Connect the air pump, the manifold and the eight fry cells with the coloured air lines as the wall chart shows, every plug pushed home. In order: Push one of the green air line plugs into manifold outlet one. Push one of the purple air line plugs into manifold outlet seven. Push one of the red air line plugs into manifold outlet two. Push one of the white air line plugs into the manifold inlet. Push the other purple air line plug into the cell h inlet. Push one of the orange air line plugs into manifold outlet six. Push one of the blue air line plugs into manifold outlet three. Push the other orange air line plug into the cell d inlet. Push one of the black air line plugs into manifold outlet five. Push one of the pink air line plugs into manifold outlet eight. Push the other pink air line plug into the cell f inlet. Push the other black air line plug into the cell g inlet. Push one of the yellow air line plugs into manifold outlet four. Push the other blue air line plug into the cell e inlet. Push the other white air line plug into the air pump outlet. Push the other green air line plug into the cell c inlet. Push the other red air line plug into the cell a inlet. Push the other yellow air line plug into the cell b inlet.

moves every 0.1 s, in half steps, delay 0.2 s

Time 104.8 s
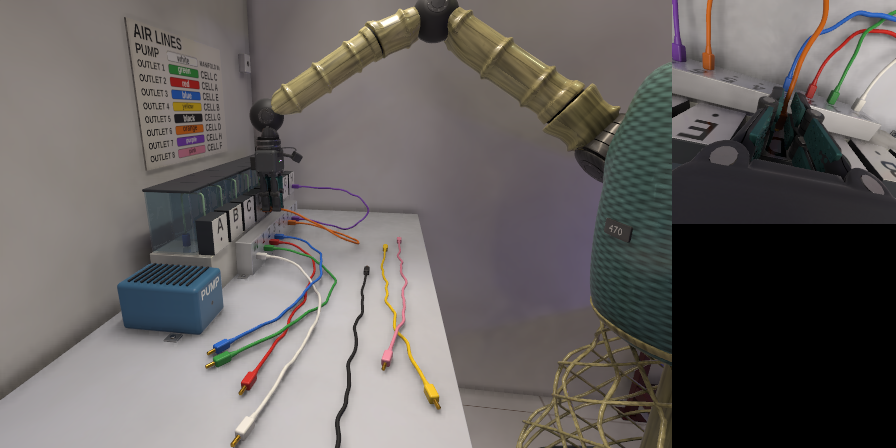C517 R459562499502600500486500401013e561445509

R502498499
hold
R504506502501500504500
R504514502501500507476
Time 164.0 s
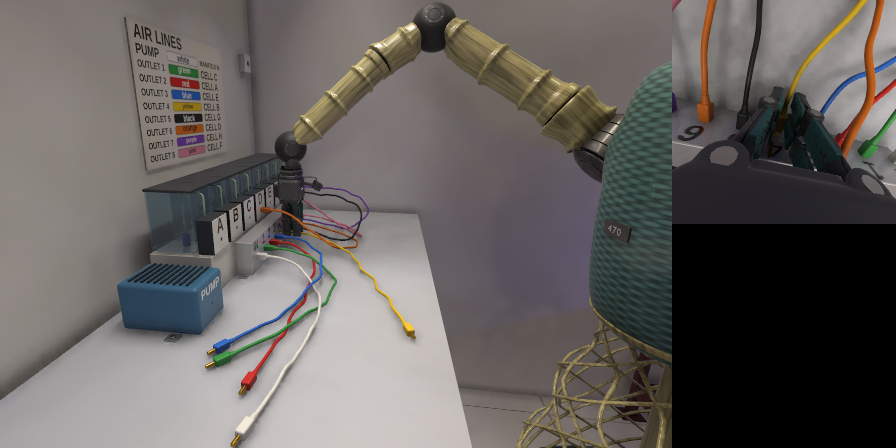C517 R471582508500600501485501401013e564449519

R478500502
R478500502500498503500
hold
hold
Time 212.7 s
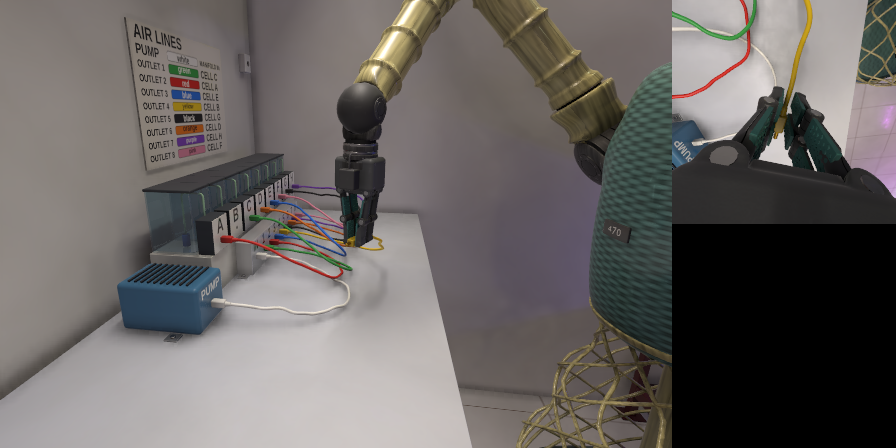C517 R511556424500600499581499441013e576423490

R415496563503564500500
R416500562501562502500
R416500562501560502500
R416500562501556502500
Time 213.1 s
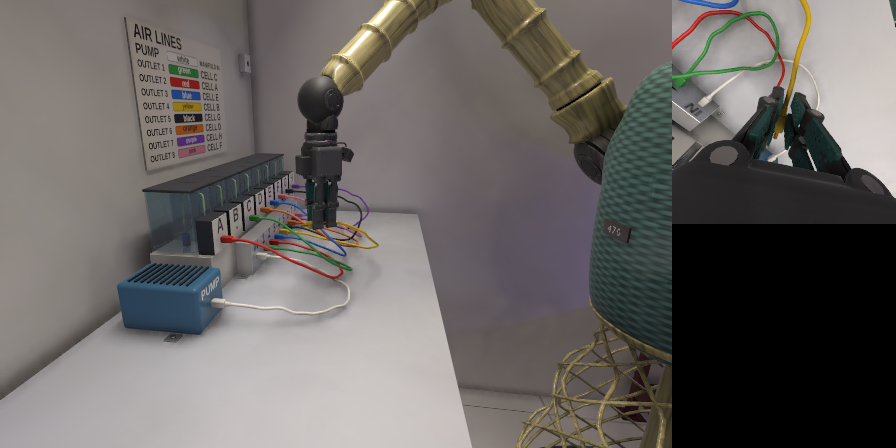C517 R495554436501600500548499412013e574424489

R416502562501552502500e467528491
R415508558501546502500
R422524547501534502500
R430538532501524502500
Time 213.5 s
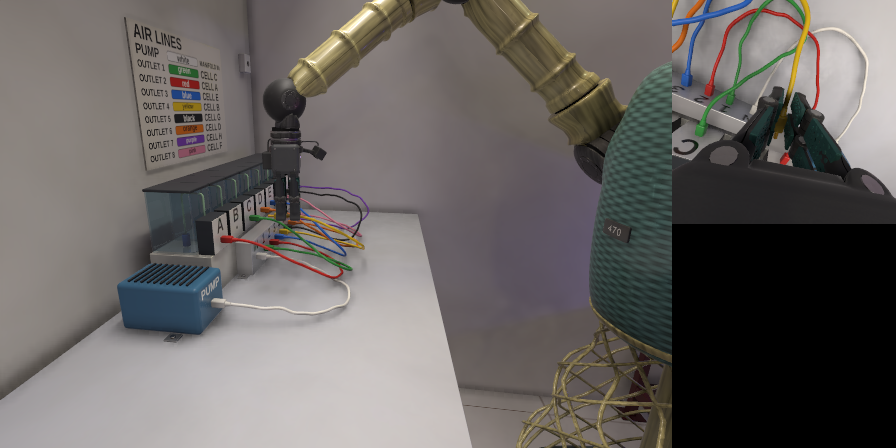C517 R474554451501600500501500400013e568429486

R447542518501514502500
R467534507
R484518500
hold
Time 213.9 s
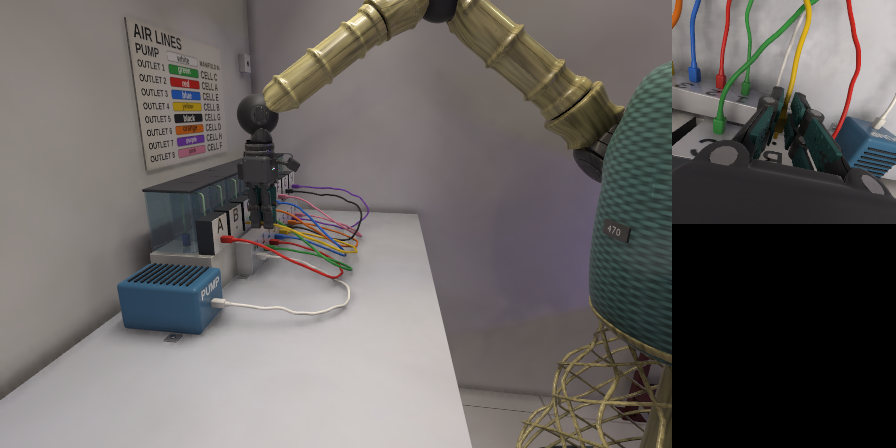C517 R460562457501600500485500401013e558439484

hold
hold
hold
hold
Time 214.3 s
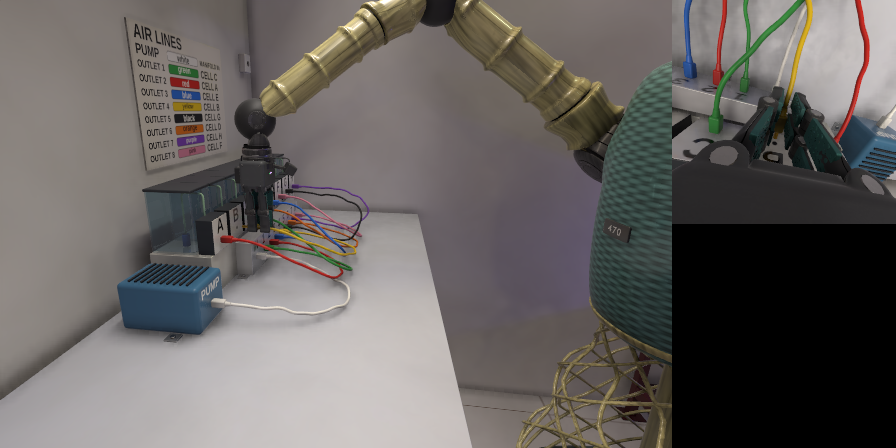C517 R459563457500600500485500401013e556441483

R493500498
R487500497
R486502499
R484504500
R488502502
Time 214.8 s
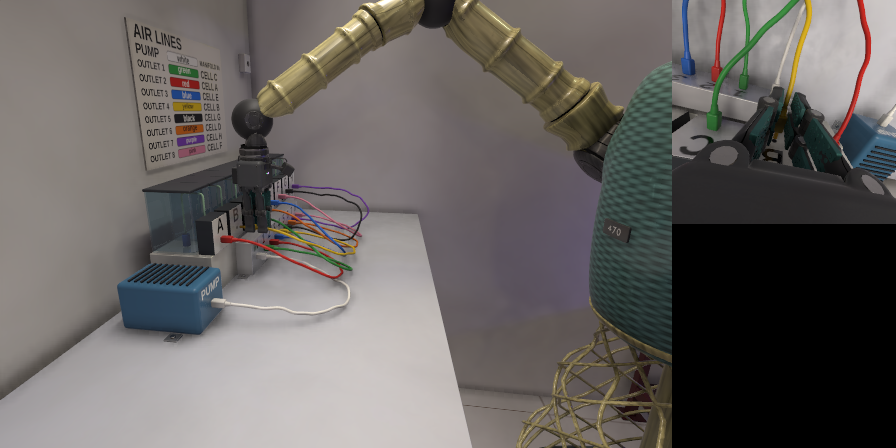C517 R457563457500600500485500401013e556442483

R491500502
hold
hold
hold
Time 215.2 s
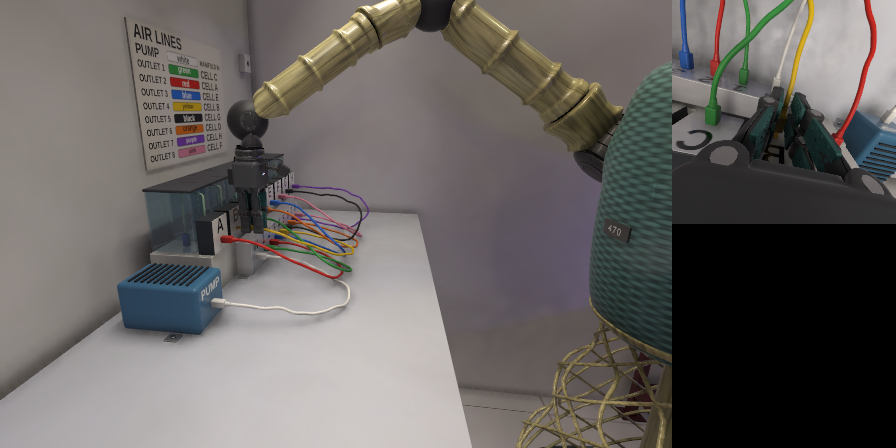C517 R455564457500600500485500401013e554444483

R493500501
R486498502
R480498504
R478500502
R481500503
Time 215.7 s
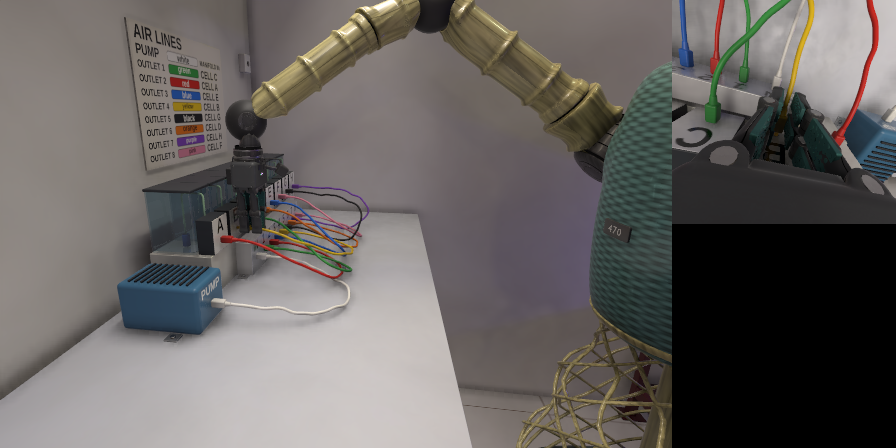C517 R454564457500600500485500401013e553445483

hold
hold
R494500502
R498500501500500503515
R500500500
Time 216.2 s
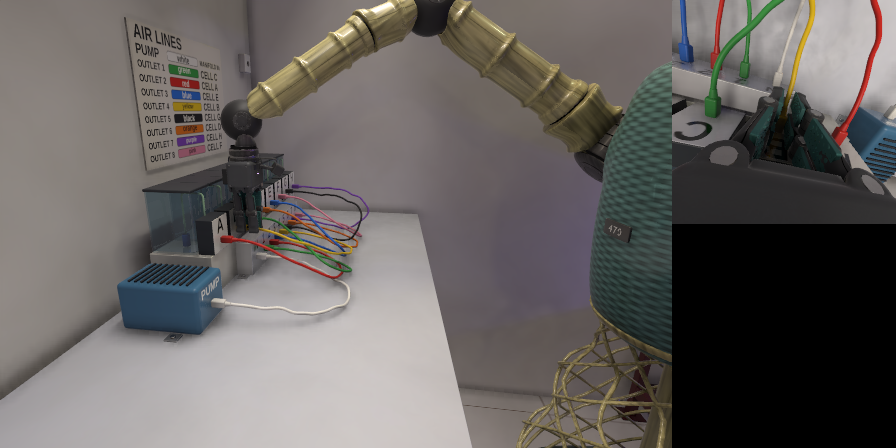C517 R452564458501600500485500401013e552446482

hold
hold
R503496500
R513480497e514484507
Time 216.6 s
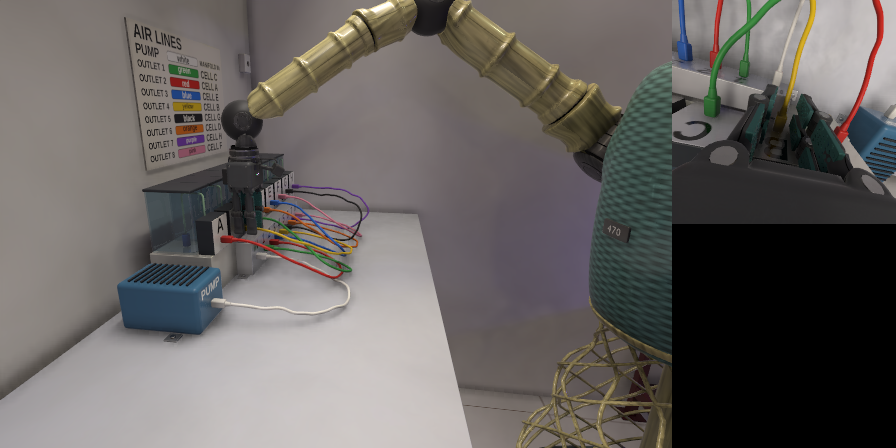C517 R452564458500600500485500401028e552446483

R527462495e526468509
R549448493e543448508
R569450486500500500532e555438506
R582462476e555440501
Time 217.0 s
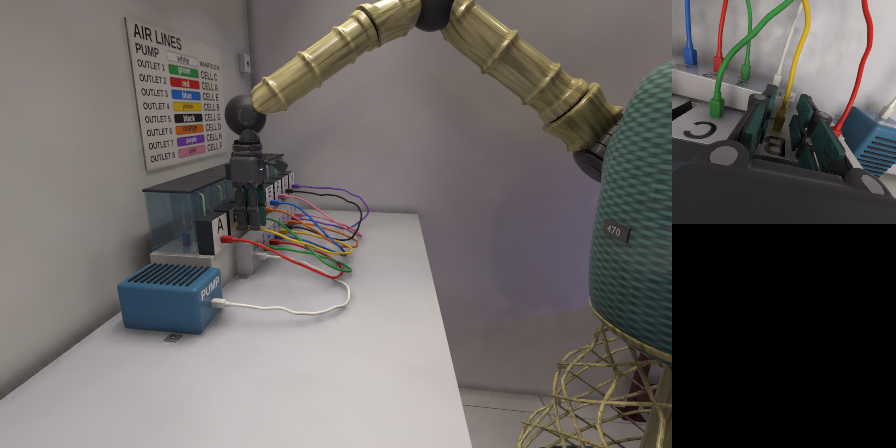C517 R455560457500600500485500401028e556442484

R587476467
R585480458
R582478452
R583476449
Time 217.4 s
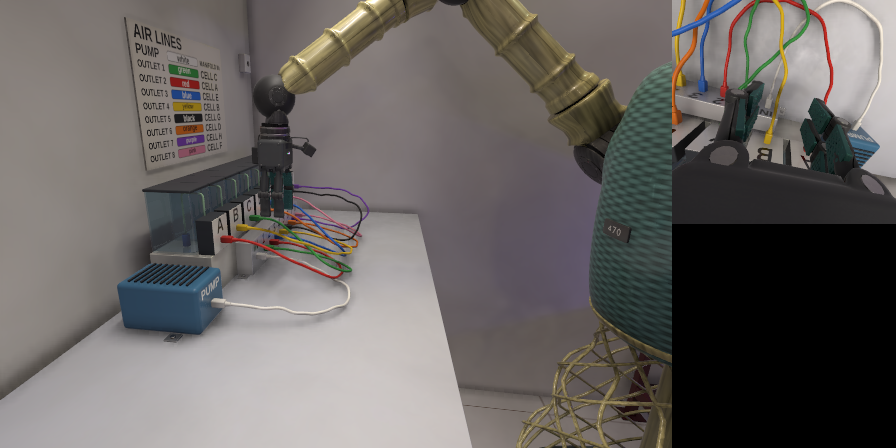C517 R472551453499600500485500401060e568428484

R580476449e550458482
R581476448e550460482
R580476449e551462481
R577478452e549464480
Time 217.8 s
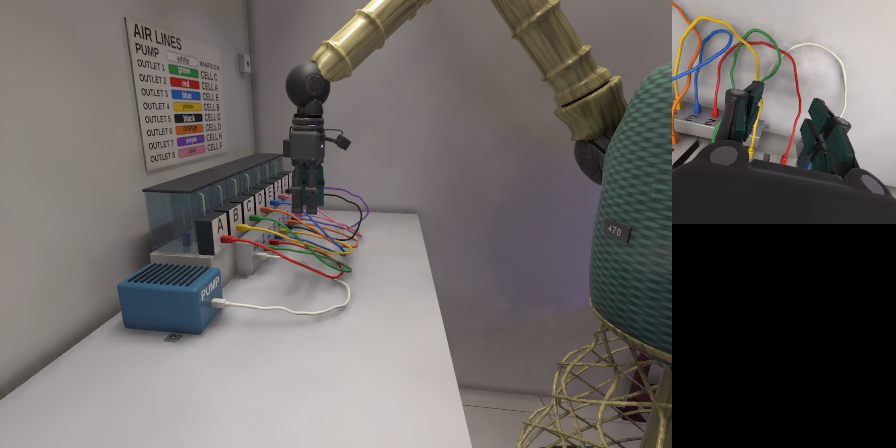C517 R490547442499600500485500401060e580417479

R571480457e546470483
R556484464
R541488474
R520494486
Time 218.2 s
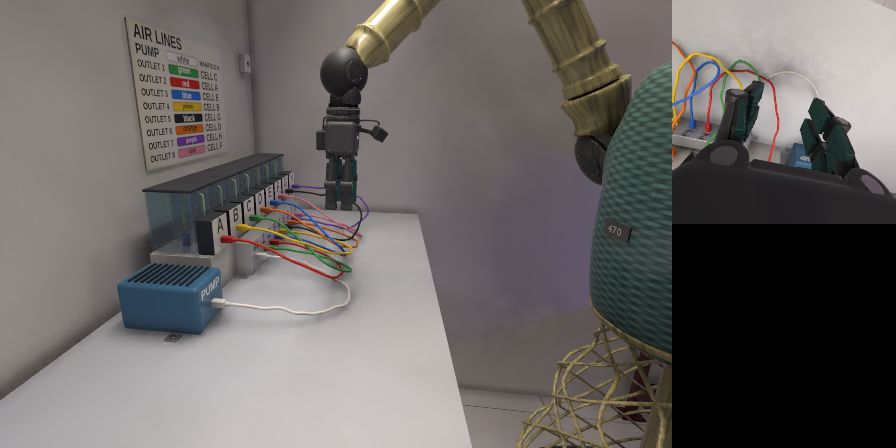C517 R507542432499600501485500401060e591409474

R506498495
hold
hold
R500500500
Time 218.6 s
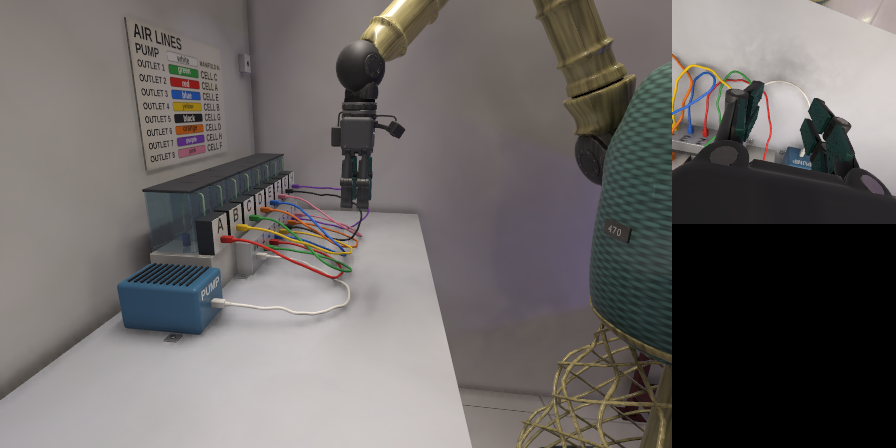C517 R512540429500600500485500401060e595407472

hold
hold
hold
hold
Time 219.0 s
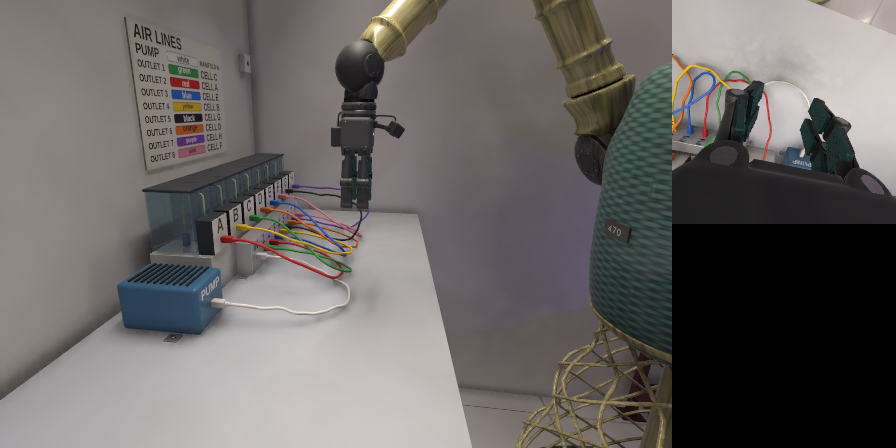C517 R512540429500600500485500401060e595407473

hold
hold
hold
hold
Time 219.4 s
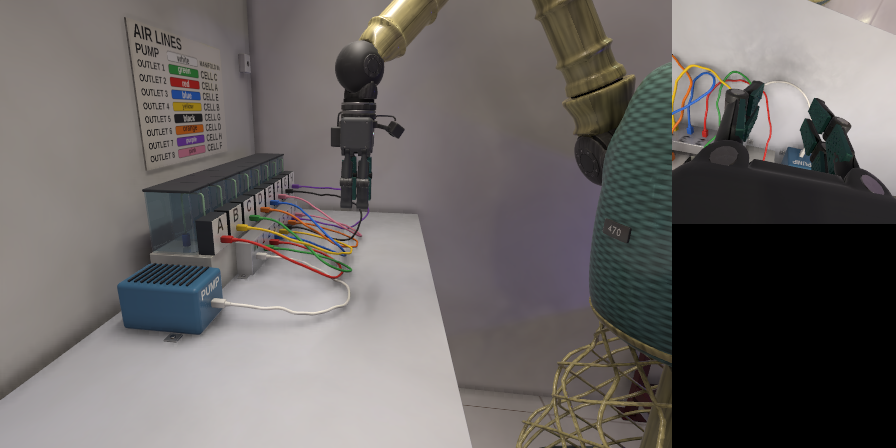C517 R512540429500600500485500401060e595407473

hold
hold
hold
hold
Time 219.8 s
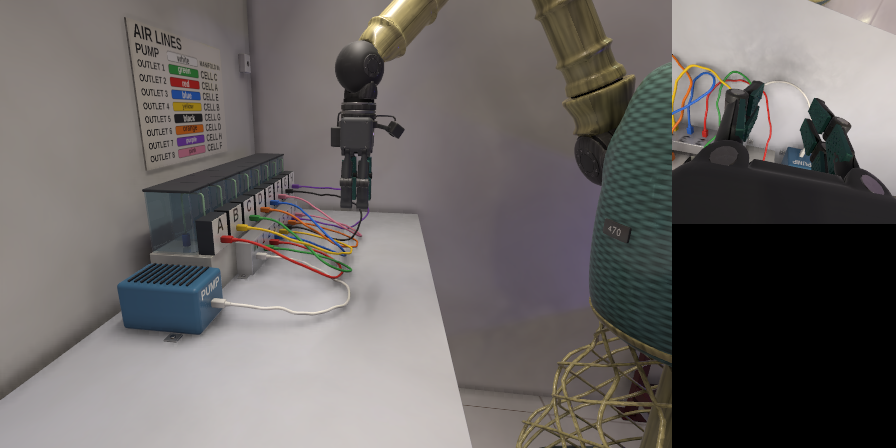C517 R512540429500600500485500401060e595407473

done
